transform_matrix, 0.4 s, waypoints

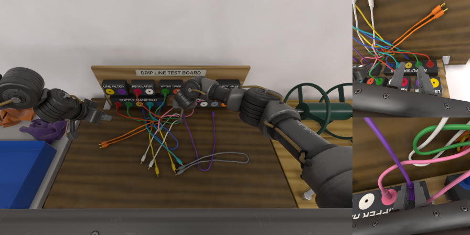R 662 -38 68, 49 0 -87, -1 100 -1, 14. L 493 296 216, 45 -22 -87, 43 90 0, 28. Base. Head 0 54. Camera 122 0 723, 58 0 -81, 0 -100 0
right matrix: -0.873 -0.011 0.488 0.662 -0.012 1.000 0.001 -0.038 -0.488 -0.005 -0.873 0.068; gripper: 0.014
left matrix: -0.783 0.431 0.449 0.493 0.372 0.902 -0.218 0.296 -0.499 -0.004 -0.867 0.216; gripper: 0.028
base: 0.000 0.000 0.000
head: -0.001 0.948

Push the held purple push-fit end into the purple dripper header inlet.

right matrix: -0.867 -0.001 0.498 0.669 -0.003 1.000 -0.004 -0.039 -0.498 -0.005 -0.867 0.068; gripper: 0.000
left matrix: -0.783 0.431 0.448 0.494 0.372 0.902 -0.218 0.296 -0.498 -0.004 -0.867 0.215
